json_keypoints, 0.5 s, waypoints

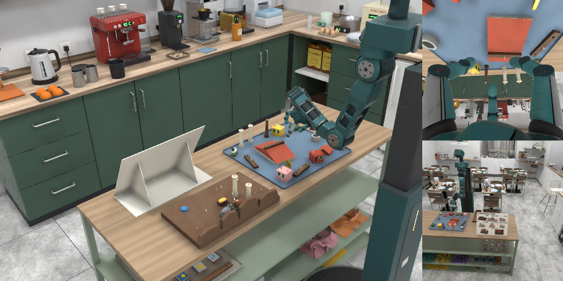R 498 -85 166, 48 -8 -87, 56 80 24, 71, tips 0 -44 152, 38 22 153, -38 22 152. Base. Camera -636 1324 1111, 68 -54 -49, -64 -77 -4
{"arm": {"points": [439.8, -75.3, 271.1, 472.3, -120.9, 155.6, 523.1, -48.3, 177.2], "thumb": [0.0, -43.9, 152.3], "index": [38.1, 22.0, 152.5], "middle": [-38.0, 21.9, 152.3]}, "base": [0.0, 0.0, 0.000]}

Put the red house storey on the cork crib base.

{"arm": {"points": [380.0, -142.1, 224.8, 371.3, -188.9, 105.5, 415.0, -108.3, 105.9], "thumb": [0.0, -43.6, 152.3], "index": [38.0, 21.8, 152.6], "middle": [-37.8, 21.6, 152.3]}}
